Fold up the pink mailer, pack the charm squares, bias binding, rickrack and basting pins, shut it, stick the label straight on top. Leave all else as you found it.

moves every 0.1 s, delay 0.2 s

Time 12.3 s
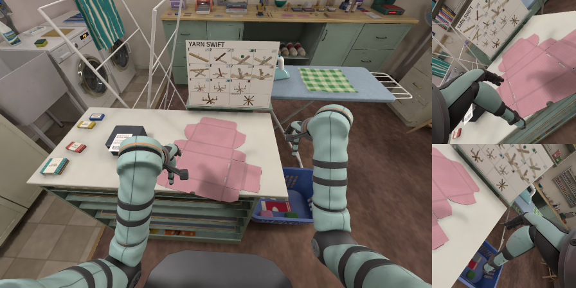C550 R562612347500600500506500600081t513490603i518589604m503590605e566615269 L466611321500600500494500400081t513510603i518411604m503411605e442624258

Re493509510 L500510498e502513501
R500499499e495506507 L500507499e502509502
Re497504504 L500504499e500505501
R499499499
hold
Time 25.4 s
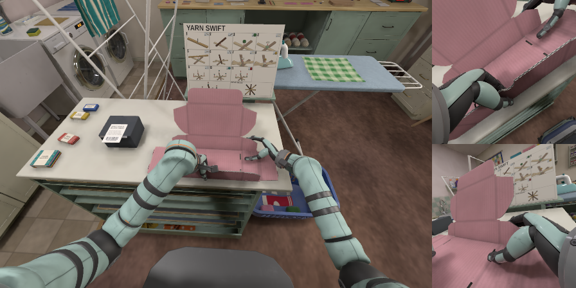C552 R527629346411544511503481598056t513506605i518574605m503574605e578621248 L488634323520595477496478403000t511471605i516461603m503460601e428620265

R492496478504511497500i500495500e482509465
R489494480506510496500e484506469
R505495484505513496500i500497500e486504468
R522497488502517497500i500499500e486502469
R518499493500512499500i500501500e490501481
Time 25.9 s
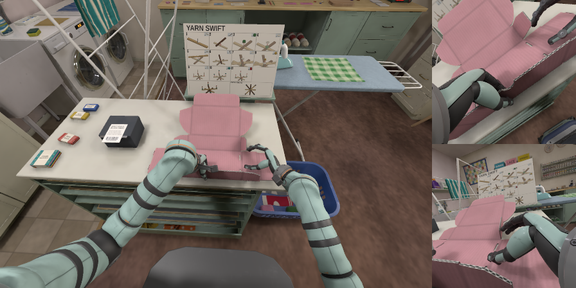C551 R526628337417547531522476595054t513506605i518570605m503574605e571625231 L488634323520595477496478403000t511471605i516461603m503459602e428620266

Ri500503500e496500494
R501500502500501500500i500504500
R500499502
hold
hold
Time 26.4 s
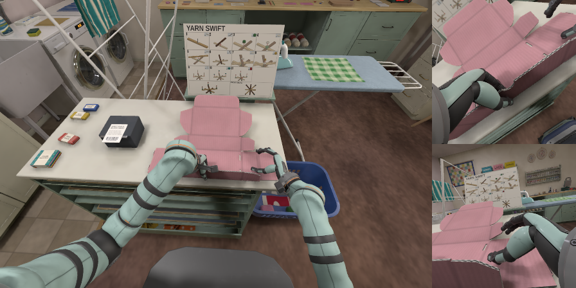C551 R533628334425548545537474589055t513506605i518572605m503574605e567626223 L488634323520595478496478403000t511470605i516461603m503459602e428620266

hold
R499500502
R499501502
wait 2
R513496491504503493500e512498487
R523492479508505486500e517495473
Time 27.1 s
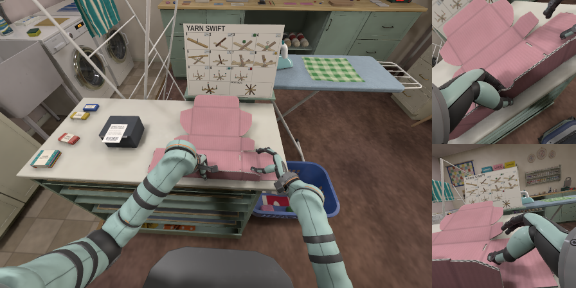C551 R533628335425548545537474589055t513506605i518573605m503574605e567626223 L488634323520595478496478403000t511470605i516461603m503459602e428620266

R515492470509502485500e512493466
R500493469508499487500e506492467
R487496482505499492500e495497481
R480498498502499496500e485502498
R482499513e483505513
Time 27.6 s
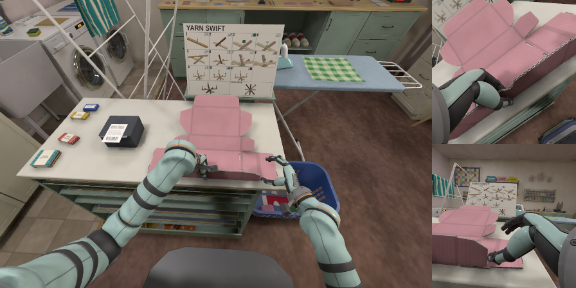C551 R539625323438556554533456584055t513506605i518573605m503574605e572623210 L488634323520595478496478403000t511470605i516461603m503459602e428620266

R485499522500498500500e486506523
R486500525501494500500
R485499523502489499500
R481498519503481498500
R476498515504474497500
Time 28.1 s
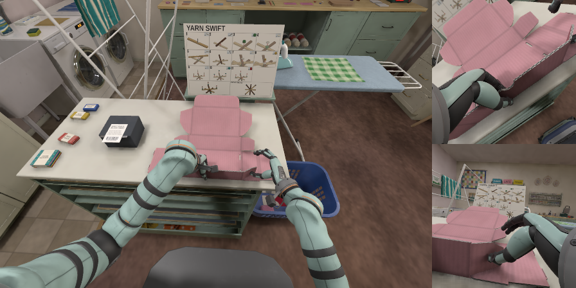C551 R529625330436557552525452584056t512505605i518573605m503574605e567625217 L488634323520595478496478403000t511470605i516461603m503459602e428620266

R476498509504473498500
R476498503503474499500t502501500
R477498499502476499500
R484500496500480499500t502501500
R490501494499483499500t502501500
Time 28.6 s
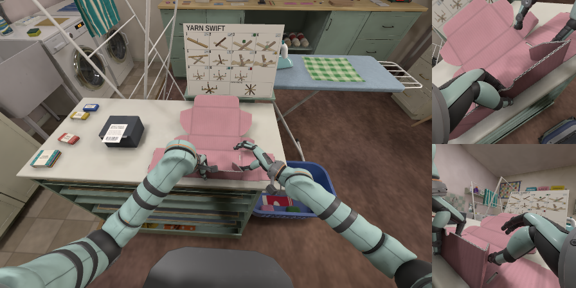C551 R517624334421557525487445583056t512505605i518573605m503574605e600610249 L488634323520595478496478403000t511470605i516461603m503459602e428620266

R488499488500482500500
R487499485500483500500
R503499498498501500500
R520498512497521500500t503498500
R527497510497524500500e511553438
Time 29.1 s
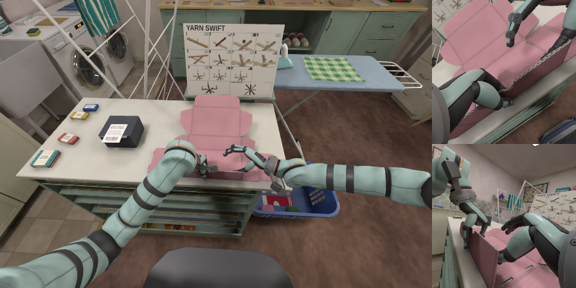C552 R510624329418557499461444573053t511508604i518573605m503574605e608577280 L488634323520595478496478403000t511471605i516461603m503459602e428620265

R527498503497520501500t501498500e512518465
R524500501497519501500t501498500e513490490
R526502500496518500500t500499500
R533500493496514500500t499500500
R538500486497513502500
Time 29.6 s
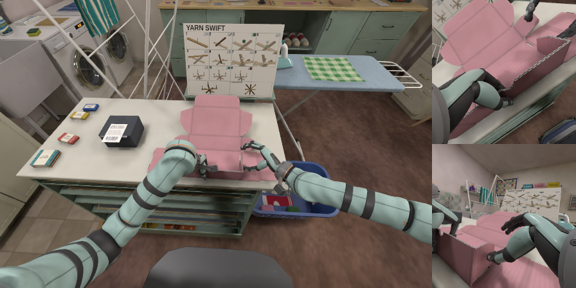C552 R524623333423557528494449586056t514505604i518573605m503574605e615587263 L488634323520595478496478403000t511471605i516461603m503459602e428620266

R537501482497514504500
R531504481497517507500t499500500
R523507481496524510500
R519509481495529512500
R518510480494531513500
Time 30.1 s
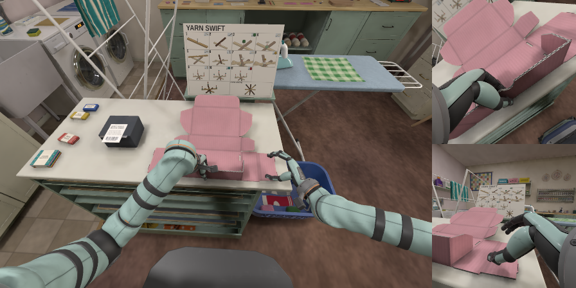C551 R543625325430553547524456586056t513505604i518573605m503574605e623582249 L488634323520595478496478403000t511471605i516461603m503459602e428620266

R515508483495527511500
R507505492497515506500
R500501499
hold
hold
